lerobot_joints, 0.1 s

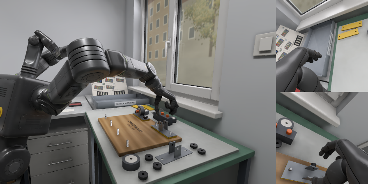R joints 48 123 -34 109 86 -58 58, 411 -596 127, 2 1 -100, 67 -74 1, 54, tips 15 12 124, 24 81 126, 6 81 125, -10 40 66, -22 39 59. L joints 146 4 -84 83 91 -96 80, 497 -86 278, 0 0 -100, -100 0 0, 96, tips 15 12 123, 21 -106 124, 4 -106 125, -13 -107 122, -28 -104 102. Torso joints 103. Base. Camera -258 -816 335, 86 48 -15, 49 -87 2
{"right_j1.pos": 47.9, "right_j2.pos": 122.9, "right_j3.pos": -33.7, "right_j4.pos": 108.5, "right_j5.pos": 86.4, "right_j6.pos": -58.1, "right_j7.pos": 57.9, "right_grip.pos": 56, "right_thumb_x.pos": 14.8, "right_thumb_y.pos": 12.2, "right_thumb_z.pos": 124.2, "right_index_x.pos": 23.8, "right_index_y.pos": 81.4, "right_index_z.pos": 125.5, "right_middle_x.pos": 6.3, "right_middle_y.pos": 81.1, "right_middle_z.pos": 124.9, "right_ring_x.pos": -10.3, "right_ring_y.pos": 40.0, "right_ring_z.pos": 66.1, "right_little_x.pos": -21.5, "right_little_y.pos": 38.6, "right_little_z.pos": 58.9, "left_j1.pos": 145.6, "left_j2.pos": 3.6, "left_j3.pos": -84.2, "left_j4.pos": 83.1, "left_j5.pos": 90.6, "left_j6.pos": -96.0, "left_j7.pos": 79.6, "left_grip.pos": 100, "left_thumb_x.pos": 15.1, "left_thumb_y.pos": 12.0, "left_thumb_z.pos": 123.1, "left_index_x.pos": 21.1, "left_index_y.pos": -105.7, "left_index_z.pos": 124.2, "left_middle_x.pos": 4.0, "left_middle_y.pos": -106.2, "left_middle_z.pos": 125.3, "left_ring_x.pos": -12.5, "left_ring_y.pos": -106.9, "left_ring_z.pos": 121.6, "left_little_x.pos": -28.1, "left_little_y.pos": -104.4, "left_little_z.pos": 102.2, "t1.pos": 103.0, "forward.pos": 0.0, "left.pos": 0.0, "turn_left.pos": 0.0}

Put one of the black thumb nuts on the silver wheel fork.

{"right_j1.pos": 35.2, "right_j2.pos": 121.9, "right_j3.pos": -20.5, "right_j4.pos": 107.0, "right_j5.pos": 83.4, "right_j6.pos": -67.5, "right_j7.pos": 74.6, "right_grip.pos": 57, "right_thumb_x.pos": 15.0, "right_thumb_y.pos": 12.5, "right_thumb_z.pos": 124.2, "right_index_x.pos": 23.7, "right_index_y.pos": 80.9, "right_index_z.pos": 125.6, "right_middle_x.pos": 6.3, "right_middle_y.pos": 81.2, "right_middle_z.pos": 124.9, "right_ring_x.pos": -10.4, "right_ring_y.pos": 39.9, "right_ring_z.pos": 66.1, "right_little_x.pos": -21.3, "right_little_y.pos": 39.2, "right_little_z.pos": 58.3, "left_j1.pos": 145.7, "left_j2.pos": 3.6, "left_j3.pos": -84.2, "left_j4.pos": 83.0, "left_j5.pos": 90.6, "left_j6.pos": -96.0, "left_j7.pos": 79.6, "left_grip.pos": 100, "left_thumb_x.pos": 15.1, "left_thumb_y.pos": 12.0, "left_thumb_z.pos": 123.1, "left_index_x.pos": 21.1, "left_index_y.pos": -105.7, "left_index_z.pos": 124.2, "left_middle_x.pos": 4.0, "left_middle_y.pos": -106.2, "left_middle_z.pos": 125.3, "left_ring_x.pos": -12.5, "left_ring_y.pos": -106.9, "left_ring_z.pos": 121.6, "left_little_x.pos": -28.1, "left_little_y.pos": -104.4, "left_little_z.pos": 102.2, "t1.pos": 103.0, "forward.pos": 0.0, "left.pos": 0.1, "turn_left.pos": 0.0}
